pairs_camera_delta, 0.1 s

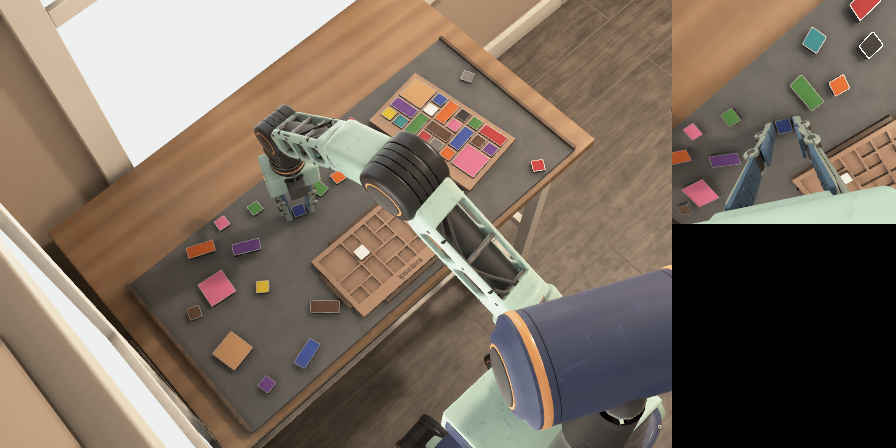R -73 -33 1697, 6 43 90, 94 -34 9, 32. Base. Camera 1547, -7 -43 -90

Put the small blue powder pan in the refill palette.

position x=+0 y=+0 z=+0 grip=-13 | base forward=+0 left=+0 turn_left=+0.0
